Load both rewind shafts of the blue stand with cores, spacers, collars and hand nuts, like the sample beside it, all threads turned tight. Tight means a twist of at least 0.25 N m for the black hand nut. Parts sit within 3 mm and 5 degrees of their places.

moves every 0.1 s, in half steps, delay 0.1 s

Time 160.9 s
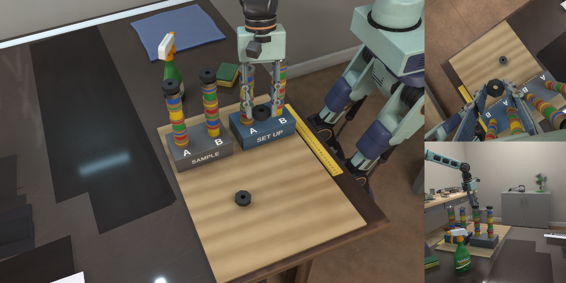C547 R516642413502597475400499490042e554554506

R482442584502464499500
R482446584501464497500e504506559
R482450589502464499500e502510558
R483456590500464500500
R487470575500472500500
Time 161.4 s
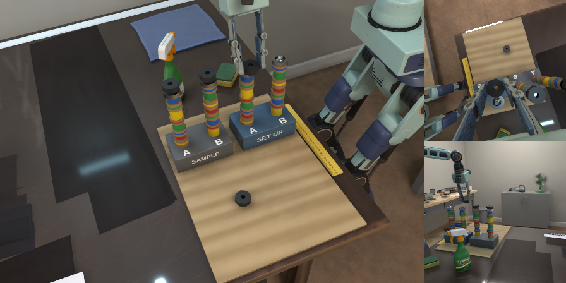C547 R511628436510597477410499457042e557554523

R490482557502480499500
R495492528502490499500
hold
R500500500
hold
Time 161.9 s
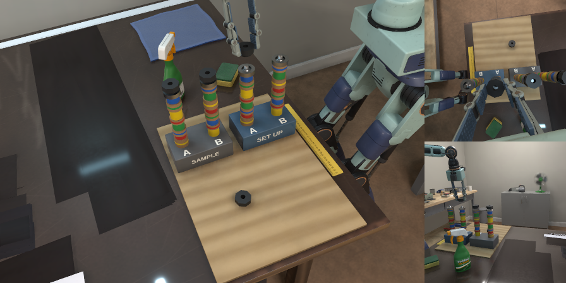C547 R509625444512597479414500449042e557555527

hold
Re513482485
Re528462470
R501498497500498500500e533454461
Re532456458
R499500498e531462460
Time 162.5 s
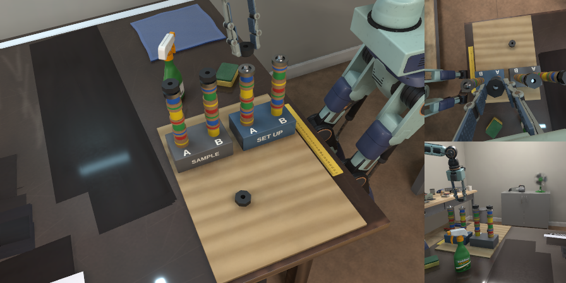C547 R509625444513597479414500448042e564546519

Re530466459
Re530470459
R500500500e527476457
Re525480458
Re524482459
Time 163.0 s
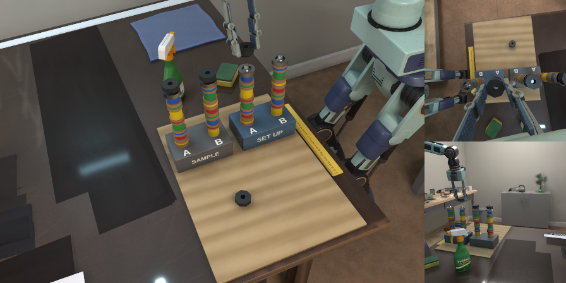C547 R509625444513597479414500449042e571539508

Re522484460
hold
hold
hold
R501520497
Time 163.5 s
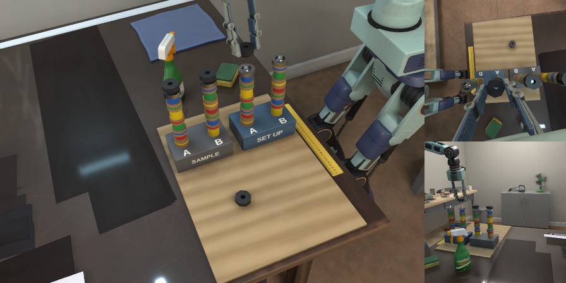C547 R509625444512597479414500449042e574537502

R502538495
R500536496501500502500
R500524500
R503518501
R500516500
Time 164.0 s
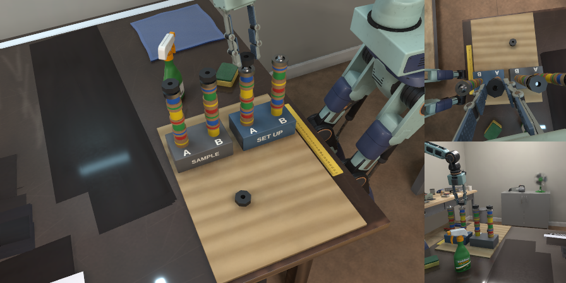C547 R510633443512597479414500449042e572538502

hold
hold
R499502498500500500517
hold
hold
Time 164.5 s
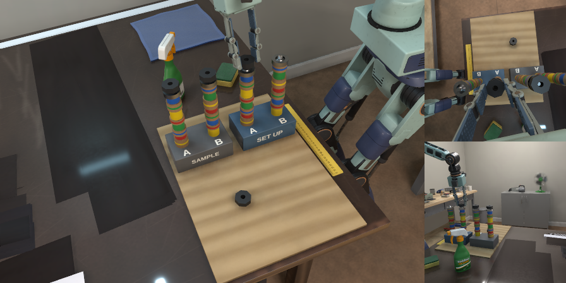C547 R510634443512597480414500449045e571538502

hold
hold
R500500500511500506500
R502498499523500512500
R504498494527500517500
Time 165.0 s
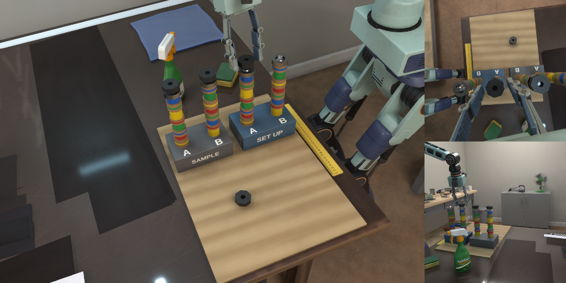C547 R510634443509598485414500449059e573537499

R501498497525494517496
R500498500516458511500
R500498500506418504500
R498500501501398502500
R500500500498398501500
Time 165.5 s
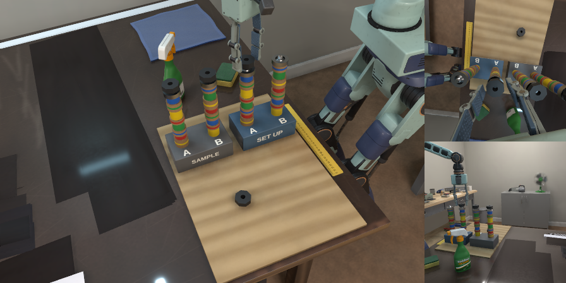C547 R510634443500600500443500418055e574537497

R500500500498398501500
R498500501500398500500
R500500500500398500500
R500500500500406500500
R501500502500442500500
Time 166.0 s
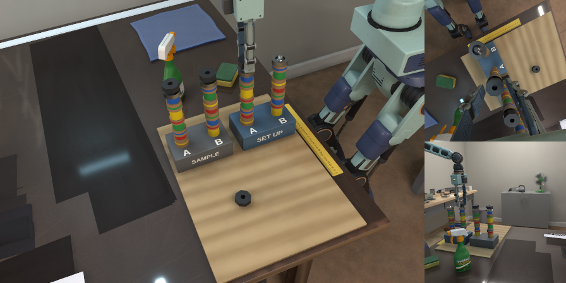C547 R510634443500600500535500406055e570539502

R500500500
R502500499500498500500
R500500500
hold
hold
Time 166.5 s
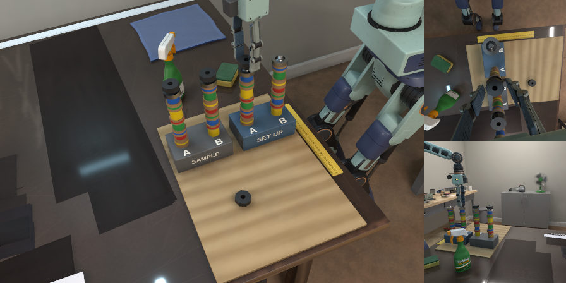C547 R510634443500600500551500414055e569540503

R500500500500500500460
R500500500500500500460
R500500500500500500460
R500500500498500501460
R502500499498500501490
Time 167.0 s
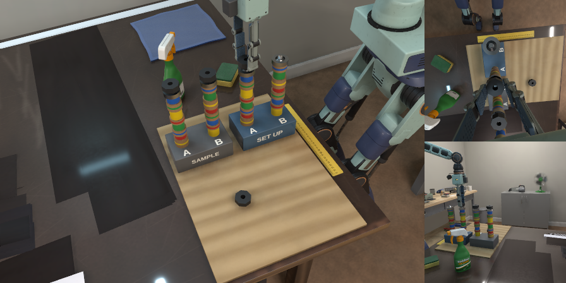C547 R510634443500600500551500414042e570539503

R502500499500500500490
R502500499500508500490
R502502499499546498500
R502502499499584498500
R502502499501604497500
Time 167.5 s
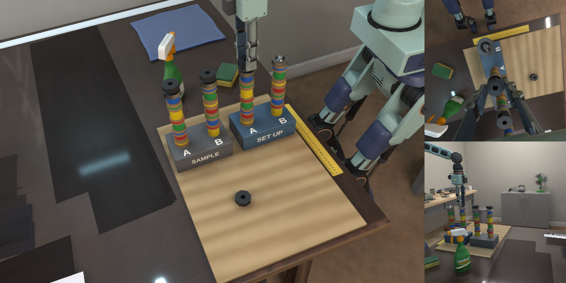C547 R510634443500600500521500402041e571538501

R501502497501608497500
R501502497499608498500
R501502497500606500500
R501502497500608500500
R501502497499606498500
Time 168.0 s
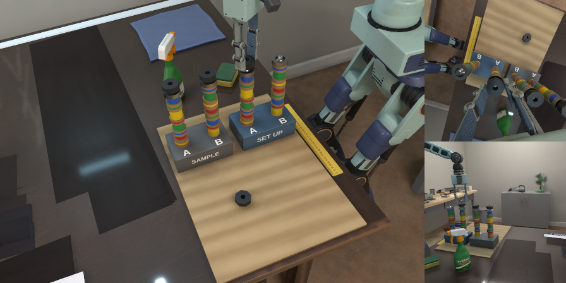C547 R510634443500600500427500432041e575536495

R501502497499606498500
R501502497499606498500
R501502497501606497500
R501502497501606497500
R501502497499608498500
